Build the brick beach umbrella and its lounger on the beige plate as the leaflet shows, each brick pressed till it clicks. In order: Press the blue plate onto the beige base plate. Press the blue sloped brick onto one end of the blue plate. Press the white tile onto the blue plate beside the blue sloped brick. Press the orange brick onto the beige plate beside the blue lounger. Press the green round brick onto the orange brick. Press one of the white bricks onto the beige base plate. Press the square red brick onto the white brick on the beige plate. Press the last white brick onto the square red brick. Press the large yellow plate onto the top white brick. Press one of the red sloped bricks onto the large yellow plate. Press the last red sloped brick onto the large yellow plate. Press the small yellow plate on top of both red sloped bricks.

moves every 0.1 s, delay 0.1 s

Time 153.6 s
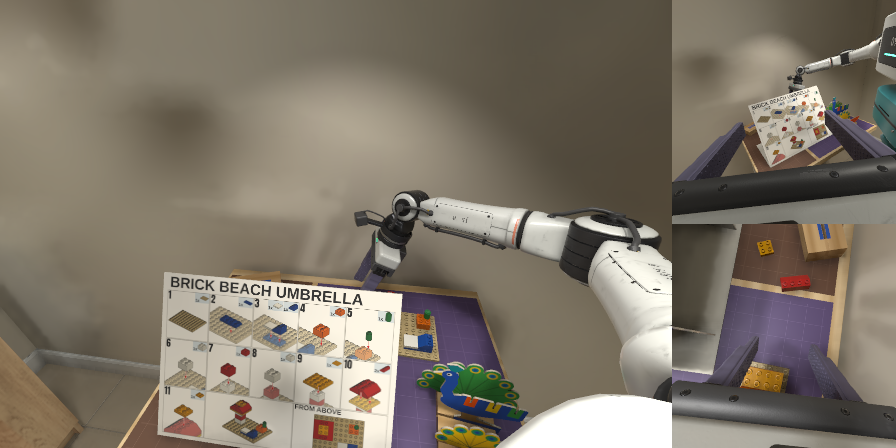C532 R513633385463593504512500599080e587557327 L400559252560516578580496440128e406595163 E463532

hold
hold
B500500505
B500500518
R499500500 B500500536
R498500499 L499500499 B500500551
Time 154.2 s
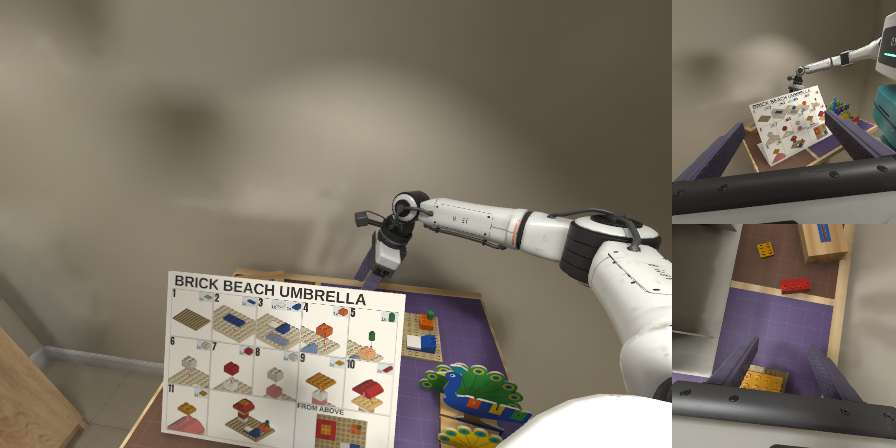C532 R513633385463593504512500599080e587557327 L400559252560517578580496440128e405595163 E463532

R498500499 B500500559
R499500500 L500500499 B500500559
B500500551
B500500537
B500500519
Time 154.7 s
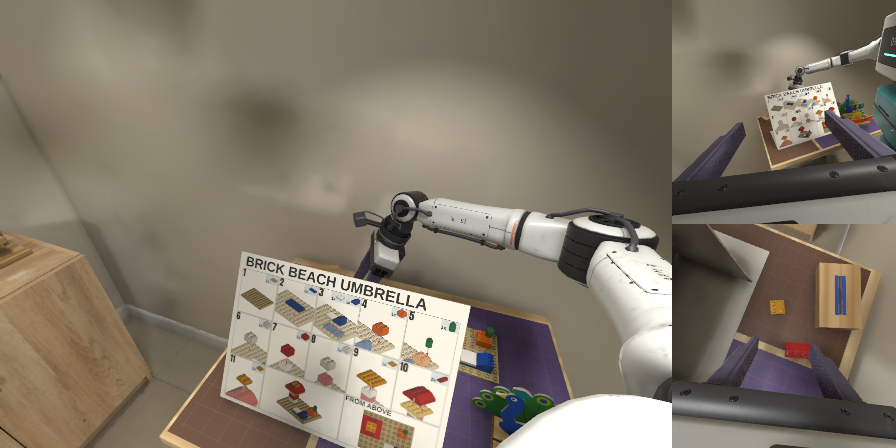C532 R512633385463593504512500599080e587557327 L400559252560516579580496440128e406595163 E463532

R502500500
L501500502
R501500500
hold
hold
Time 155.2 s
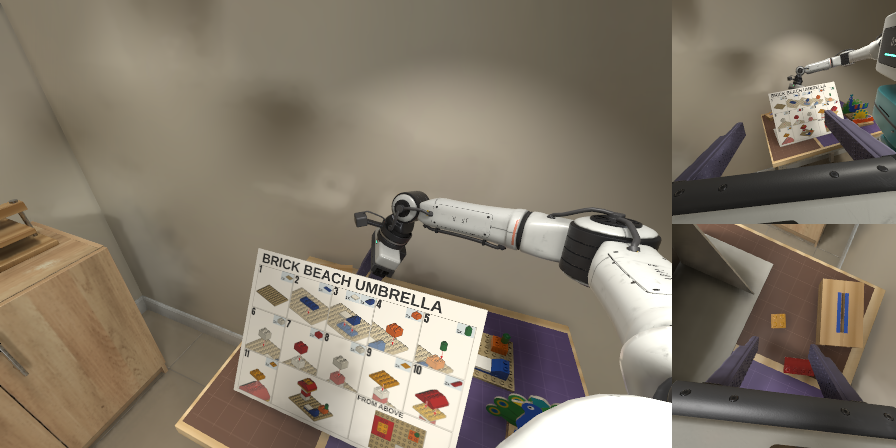C532 R513633385463593504512500599080e587557327 L400559252560516578580496440128e405595163 E463532

R506503507
R513507514
R518510520
R521513523
R515518517
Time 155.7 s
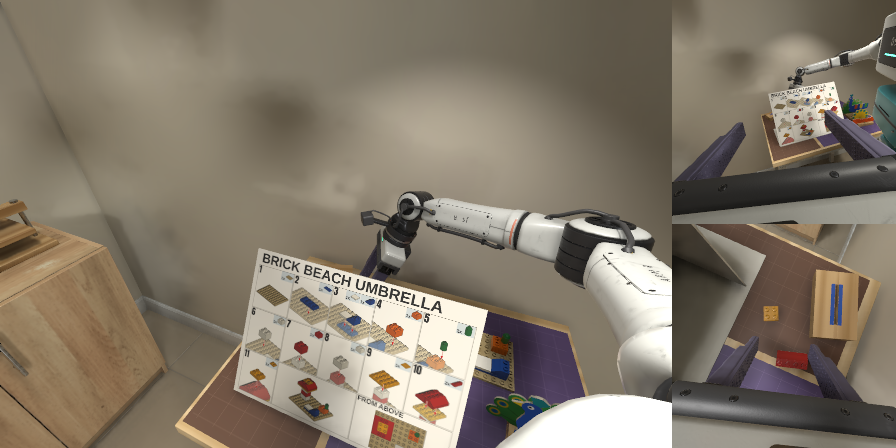C532 R518635391463593504512500599080e585558328 L400559252560516578580496440128e406595163 E463532

R507521508
R501516502
R500509500
R500504500
hold
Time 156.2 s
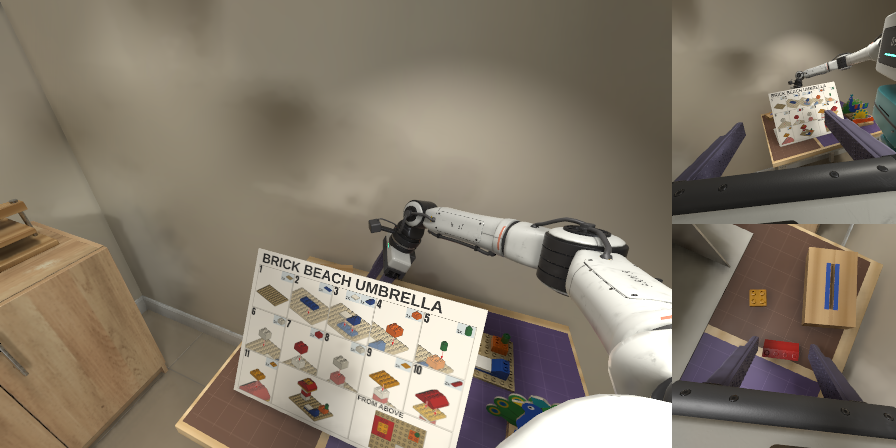C532 R522644395463593504512500599080e581562328 L400559252560516578580496440128e406595163 E463532

hold
R499505499
R499511498500499500500
R499514498
R499512499
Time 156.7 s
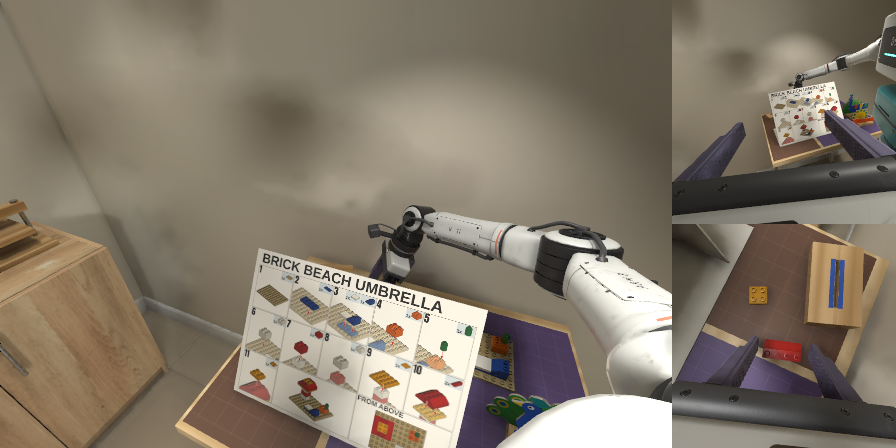C532 R522647395463593504511500599080e580563328 L400559252560516578580496440128e406595163 E463532

R499510499
R500507499
R500503500
hold
hold
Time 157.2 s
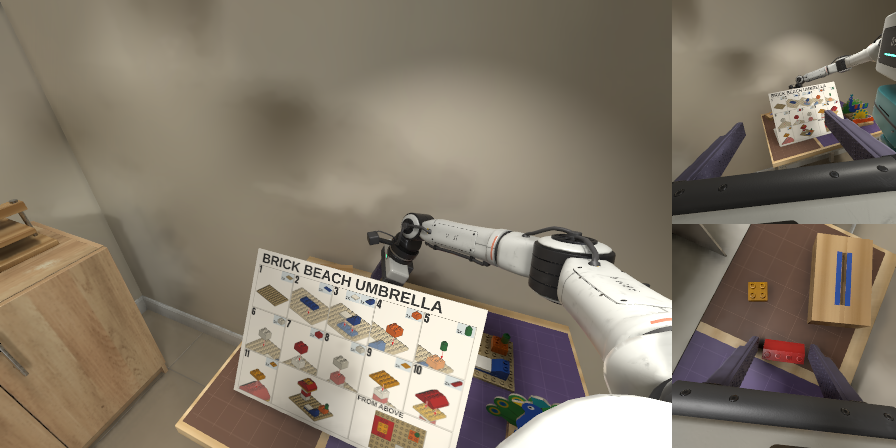C532 R521651394463593504511500599080e579565328 L400559252560516578580496440128e406595163 E463532

hold
R500500500500500500460
R500500500500500500460
R500500500500500500460
hold
R500500500500500500460
R500500500500500500490
R500495500500500500490
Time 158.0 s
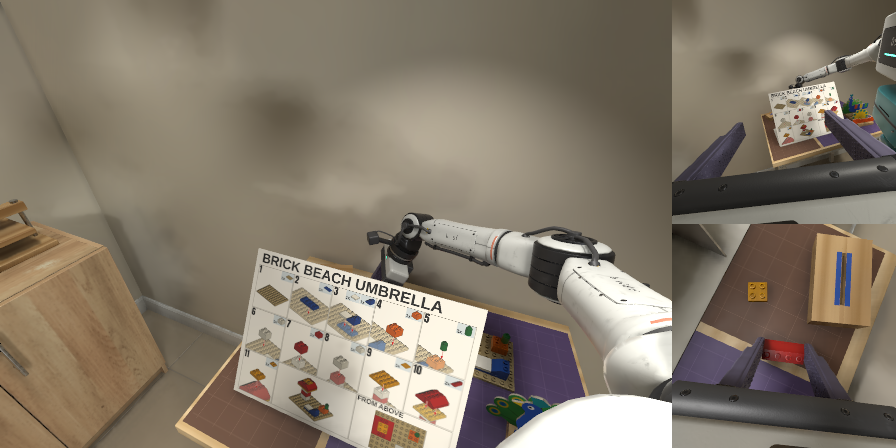C532 R521651394463593504511500599063e579565328 L400559252560516578580496440128e406595163 E463532

R500487500500500500490
R502477499
R504467497500501500500
R512460493500503500500
R522459487500506500500
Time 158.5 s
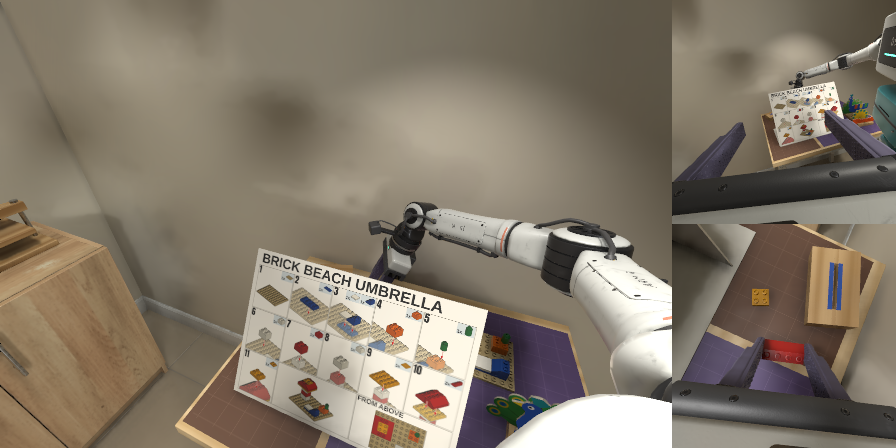C532 R522641394463593505512500599062e584560328 L400559252560516578580496440128e406595163 E463532

R532465480499507500500
R540474475499508500500
R544480473499509500500
R544481472499509501500
R544482472499509501500
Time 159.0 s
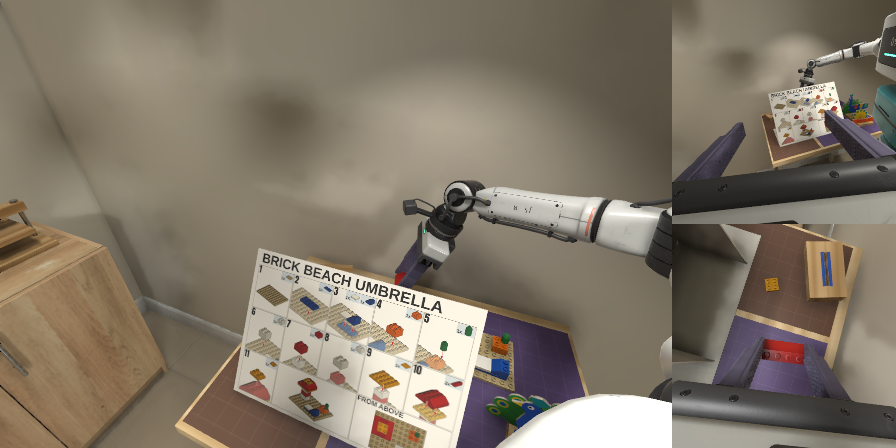C532 R540624383465593511526499596062e605545315 L400559252560516578580496440128e406595163 E463532

R545484473499509500500
R541493475499508500500e519472467
R533508480500507500500
R521517488500505500500
R510520494
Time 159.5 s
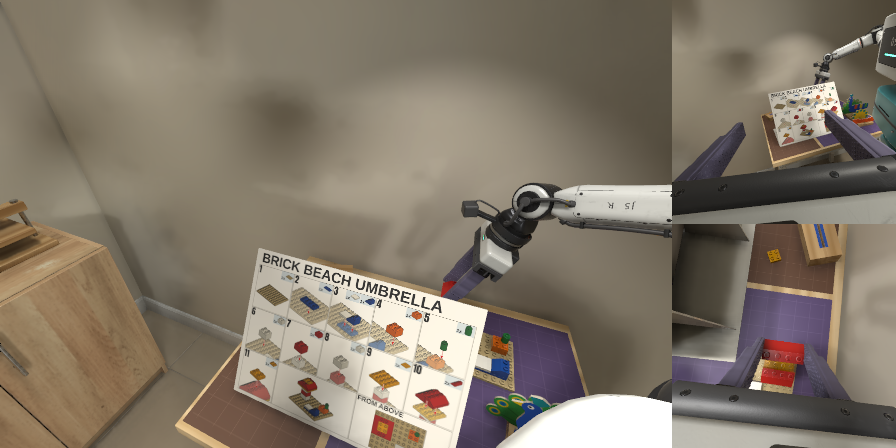C532 R562619369466593516542499591062e618528297 L400559252560516578580496440128e405595163 E463532

R502516499
R500510500
R501505500
hold
hold
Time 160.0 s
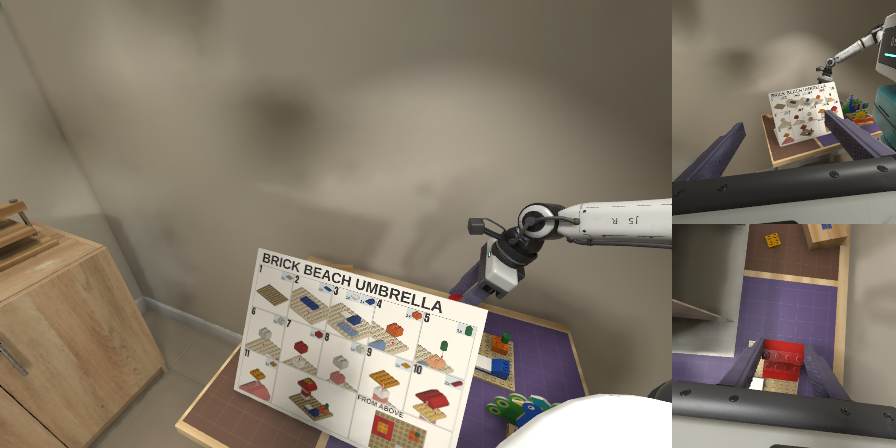C532 R565626368467593516543500590062e618529297 L400559252560516578580496440128e405595163 E463532

hold
R501503501
R502506502
R501508501500501500500
R500508500
R501508500
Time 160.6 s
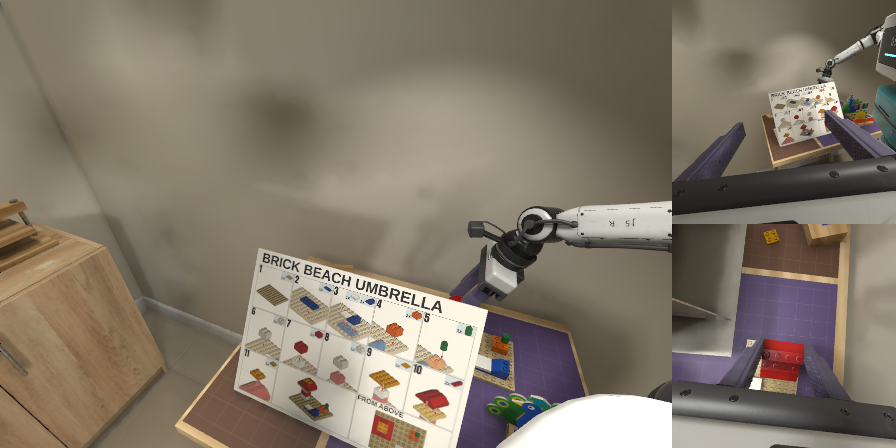C532 R566628368467593516544500590062e617529298 L400559252560516578580496440128e405595163 E463532

R502507500
R501506500
R500505500
R499503500
R498502500
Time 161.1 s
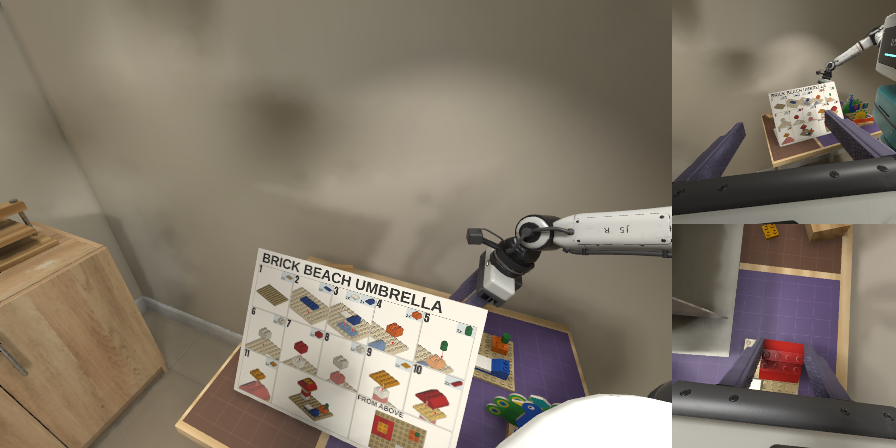C532 R566632368467593517544500590062e617530299 L400559252560516578580496440128e405595163 E463532

R499502499
R501502497
R503502499
R503503501
R502505501
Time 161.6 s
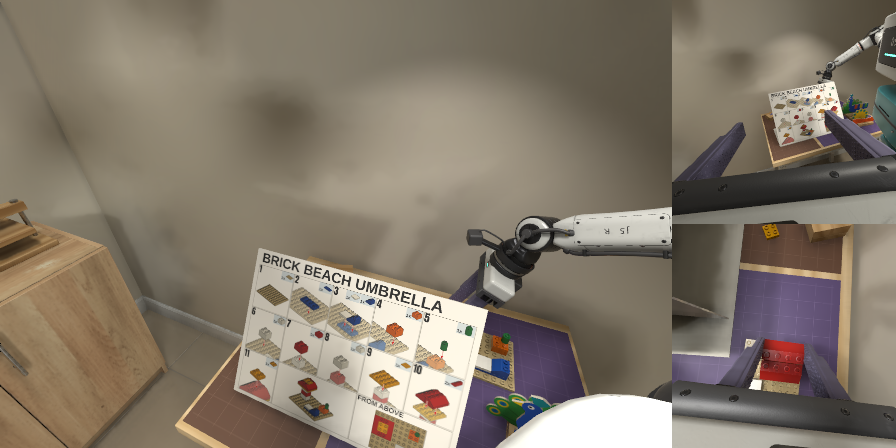C532 R566632368467593517544500590062e617530299 L400559252560516578580496440128e406595163 E463532

R501507498499500499500
R502510497
R503513496
R504516495498499499500
R505519494497499498500
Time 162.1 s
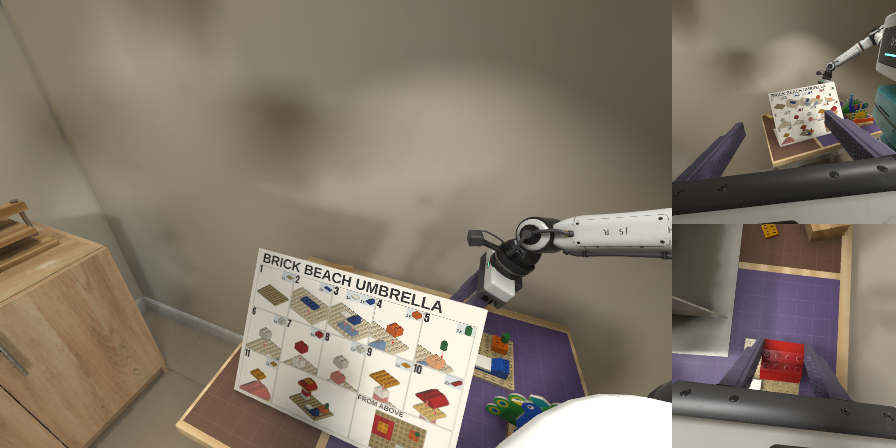C532 R567633369466593517544499590062e617531300 L400559253560516579580496440128e406595164 E463532

hold
R504516495
R502509497498500498500
R500502498499500499500
R499501499
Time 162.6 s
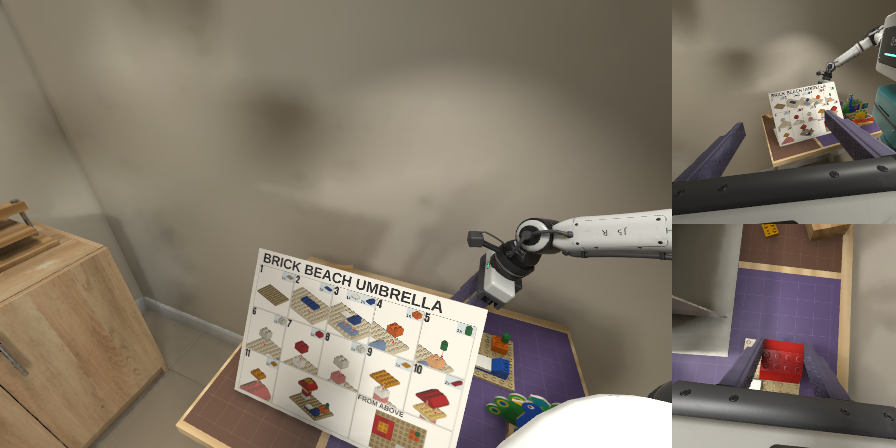C532 R567633369466593517544500590062e617531300 L400559253560516578580496440128e406595164 E463532

R499500500
hold
hold
R500500500500500500513
hold
hold
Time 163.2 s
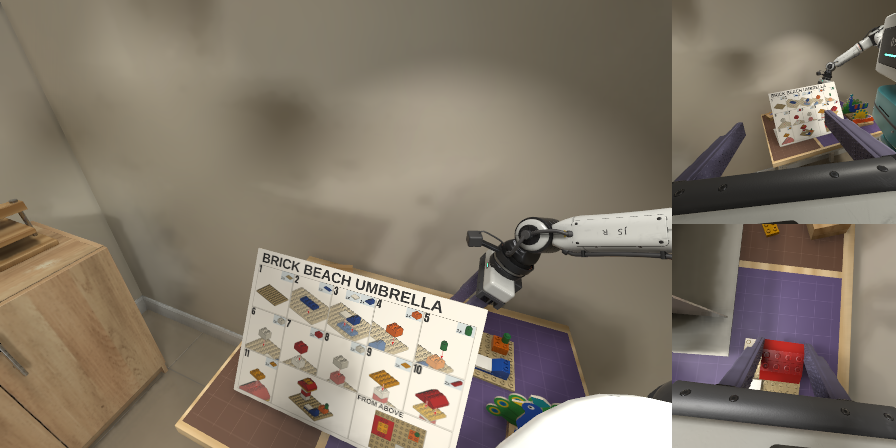C532 R566633368467593516544500590062e617531300 L400559252560516578580496440128e405595163 E463532

hold
hold
hold
R500496500
R500487500
R497476500500499500500
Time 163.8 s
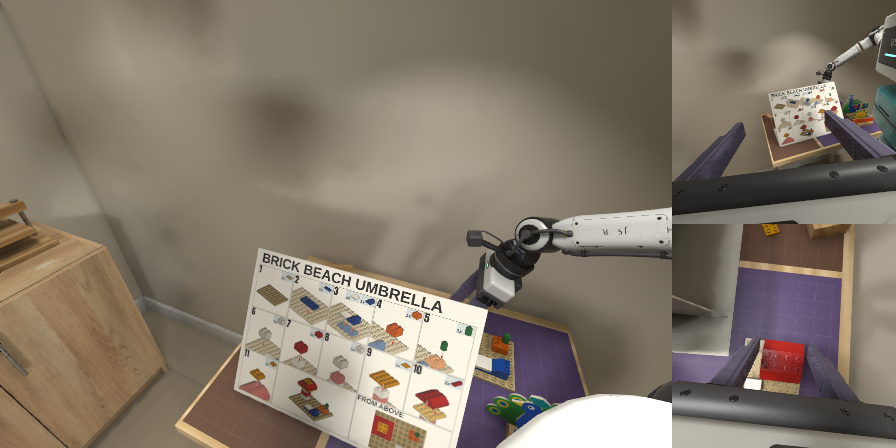C532 R566633368467593516544500590075e617530299 L400559252560516578580496440128e405595163 E463532

R493467502500497500500
R480469505500494500500
R462479509500491500500
R449492511500490500500
R446502513500490499500
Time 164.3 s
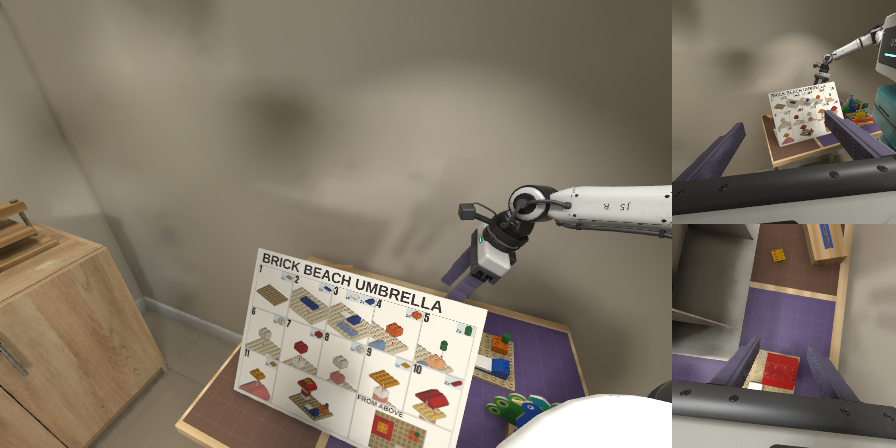C532 R557618370466593513536500593075e616530300 L400559252560516578580496440128e405595163 E463532

R445507513500489500500
R445509513500489500500
R445509513500490500500e465530532
R445508513500490500500
R446509513501490500500
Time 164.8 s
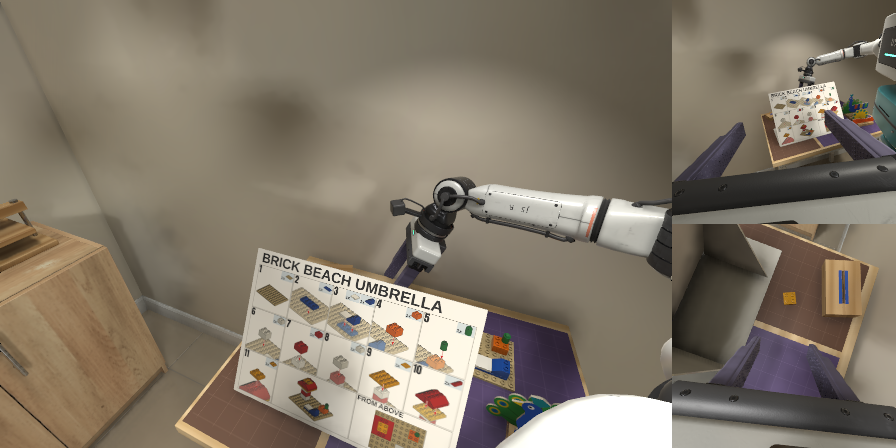C532 R527622377464593505517501599075e601548318 L400559252560517578580496440128e405595163 E463532

R447514512501490500500
R453522511501491500500
R463532508501493500500
R476537505501495500500
R489535503
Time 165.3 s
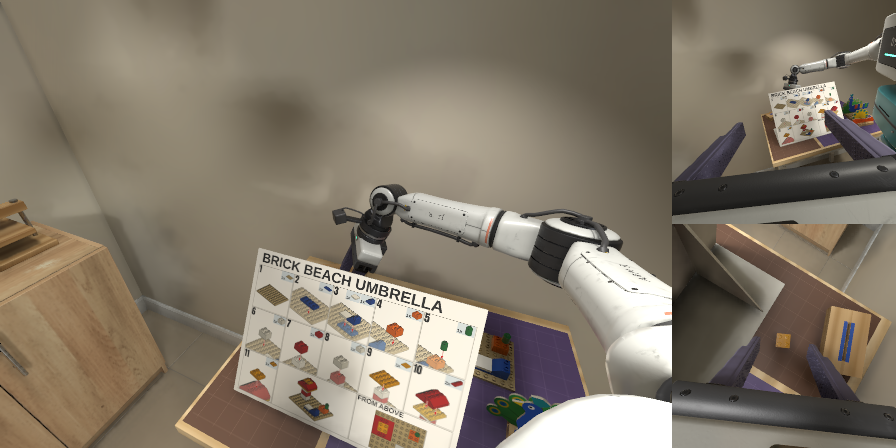C532 R500632383464593499499500600075e577560330 L400559252560517578580496440128e406595163 E463532

R497527501
R500517501500500500500
R501509500
hold
R500500500
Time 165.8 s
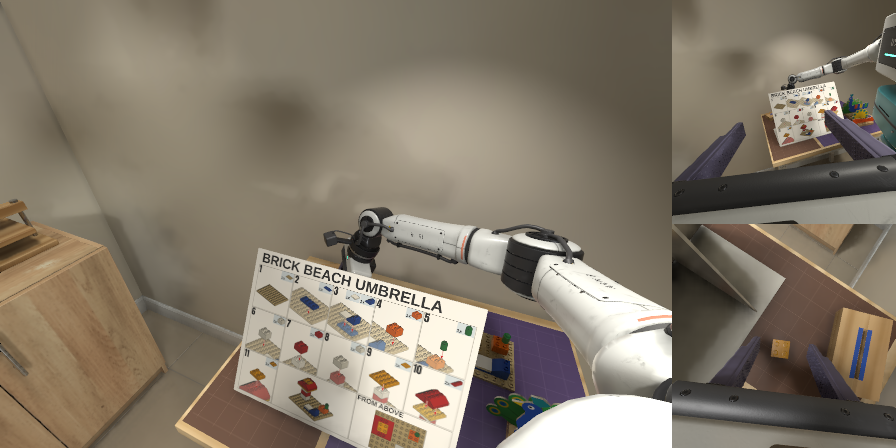C532 R497644384465593498496500600075e571566331 L400559252560516578580496440128e405595163 E463532

hold
hold
R498505499500500500473
R497511497500499500500
R498514497
R499513499
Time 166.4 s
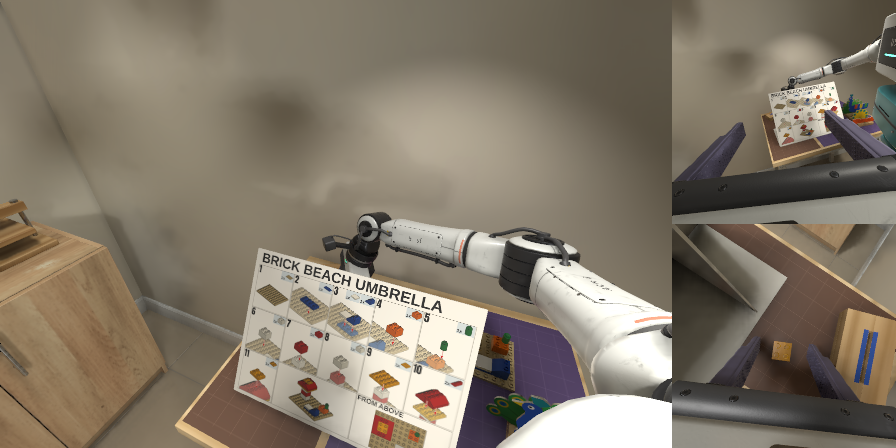C532 R497647383465593498496500600075e570567331 L400559252560516578580496440128e405595163 E463532

R500510500
R500506500
hold
hold
hold
R500500500500500500460
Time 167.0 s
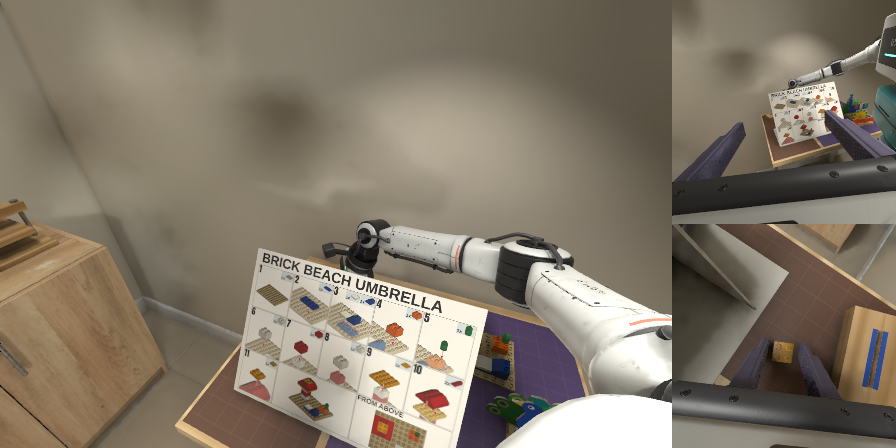C532 R496651383465593498496500600048e569569330 L400559252560516578580496440128e405595163 E463532

R500500500500500500460
R500500500500500500460
R500500500500500500460
R500500500500500500490
R500500500500500500490
R500496500500501500490
R501488500500503500500
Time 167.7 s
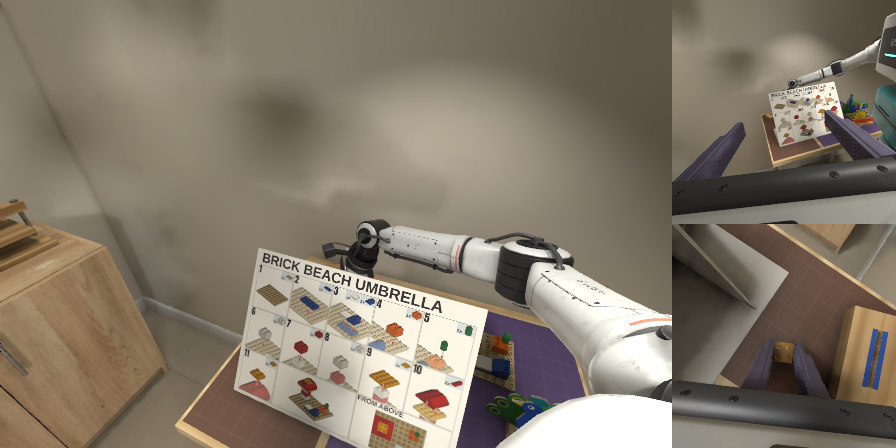C532 R496651383465593498496500600030e569569330 L400559252560516578580496440128e405595163 E463532

R506482500500507500500
R514479500500514500500
R523480500500521501500
R530483499500525501500
R534486499499527500500
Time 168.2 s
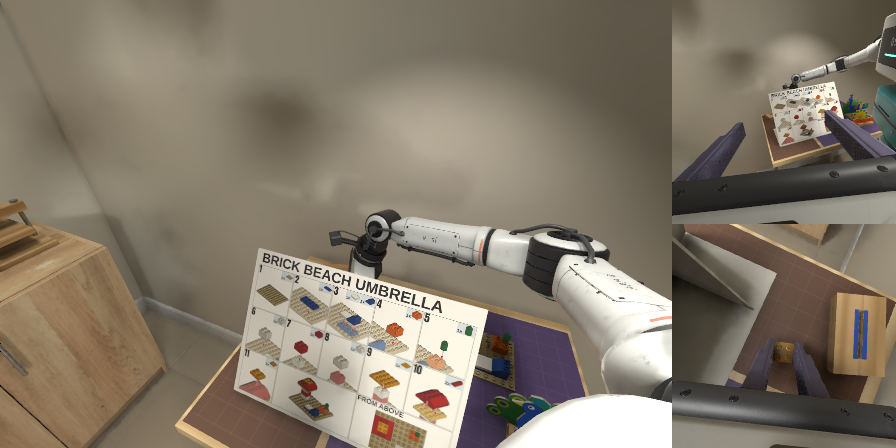C532 R502642383465593506517500599030e580563328 L400559252560516578580496440128e405595163 E463532

R537488499499527500500
R538488498499527500500
R538489497499527500500
R538488497500528500500
R538488496500528500500
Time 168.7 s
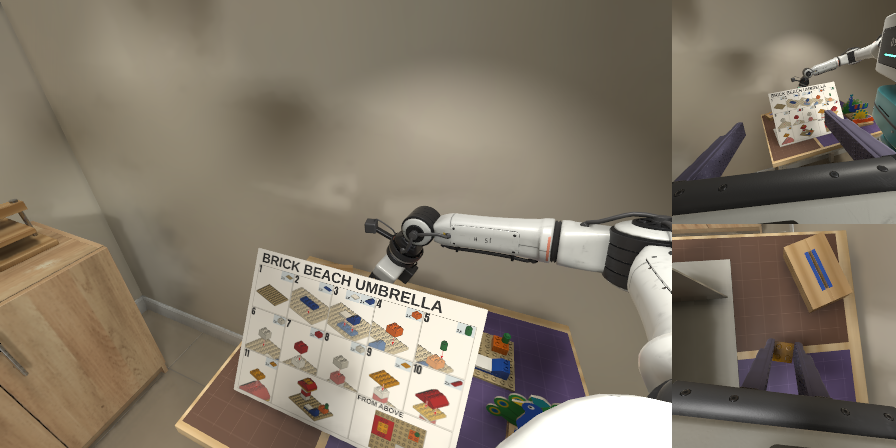C532 R522635382472593522563500578030e597554321 L400559252560516578580496440128e405595163 E463532

R537487495499528500500
R537487494499528500500
R537487492500527500500
R537487490500527500500
R537488489499528500500
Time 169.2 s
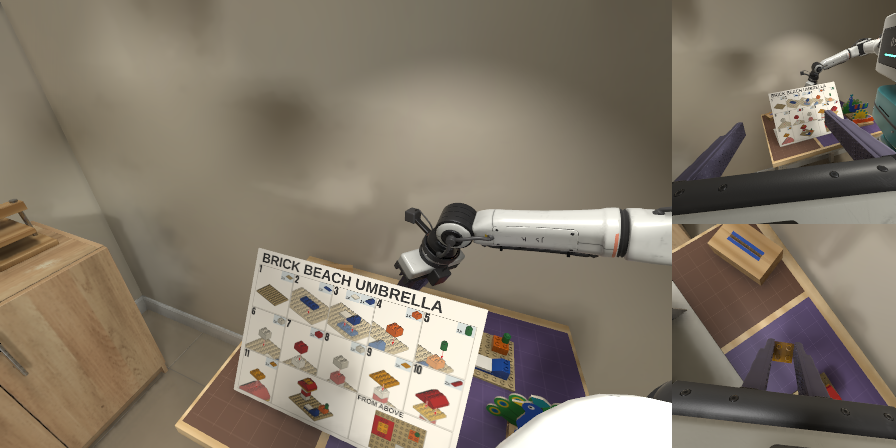C532 R543628379487593534594500535030e609543312 L400559252560516578580496440128e405595163 E463532

R536488488499528500500
R535488487500528500500
R535489485500528499500
R532493485499527499500
R528497487499524500500
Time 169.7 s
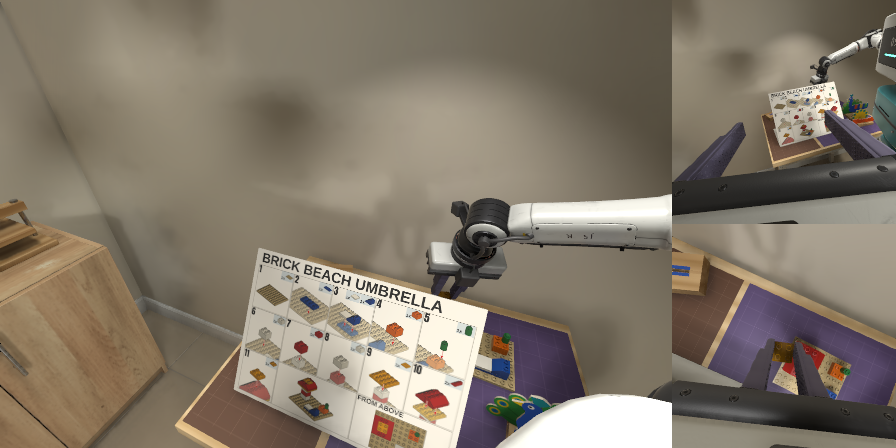C532 R563621372506593536599501483030e615533304 L400559252560516578580496440128e405595163 E463532

R520503490499518500500
R511509494500510500500
R505511498500505499500
R501509500
R499505500
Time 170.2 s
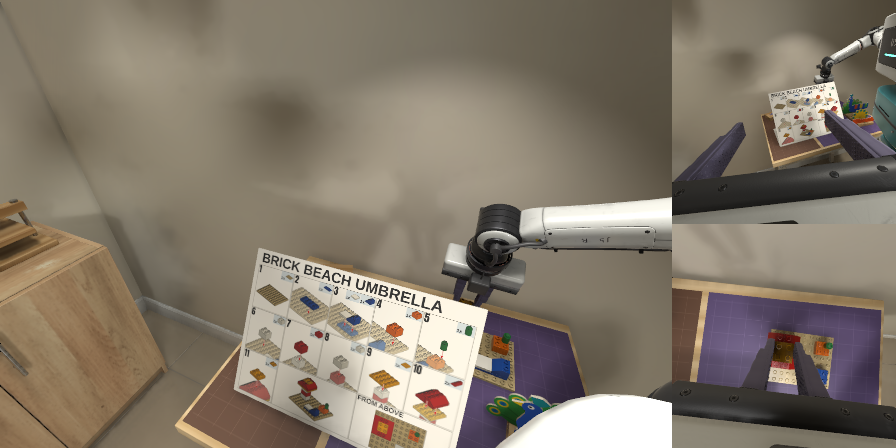C532 R572623367516593532590500456030e615531302 L400559252560516578580496440128e405595163 E463532

hold
R500500500
hold
hold
R500505500500499500500
R501509501
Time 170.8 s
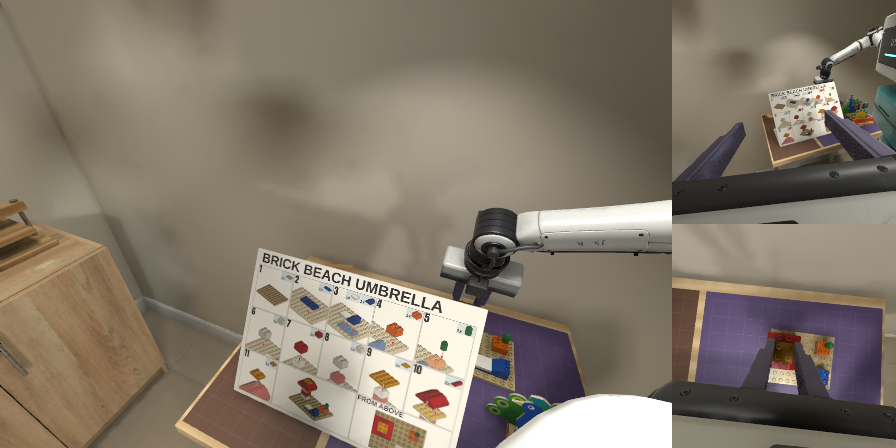C532 R572625367516593532590500456030e615532302 L400559252560516578580496440128e405595163 E463532

R501509501
R500507500
R500503501
R500501502
R499501501
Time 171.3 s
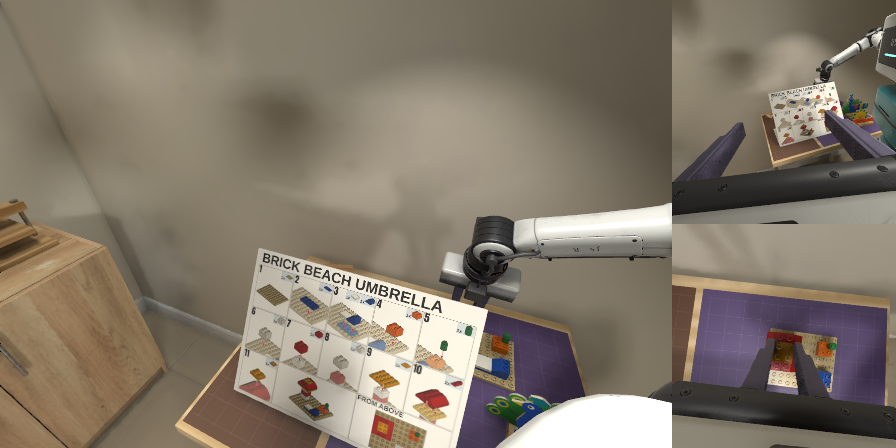C532 R572628368516593532590500456030e615533304 L400559252560516578580496440128e405595163 E463532

R497501499
R499502497
R502502497
R502504498
R501507500499500500500
